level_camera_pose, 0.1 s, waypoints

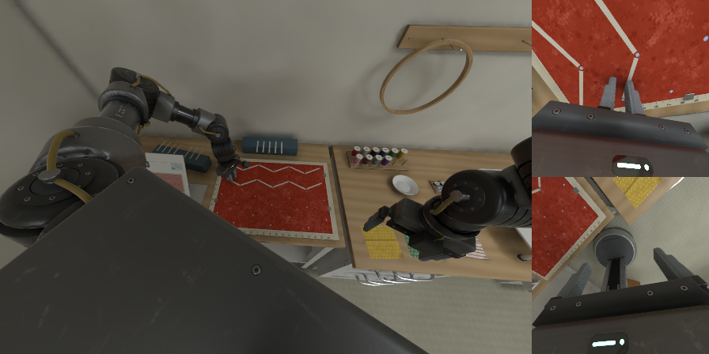R 292 412 106, 0 100 0, 85 0 -53, 110. L -159 694 466, 2 100 2, -51 2 -86, 17. Base. Head 32 56. Camera 1520, 0 83 56, 100 0 0
R573603276500600500585500447110 L460674367502600502449502414017 B500500500 E500500

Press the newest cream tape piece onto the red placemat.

R573603277500600500585500447110 L460673367504600501450503414016 E497498
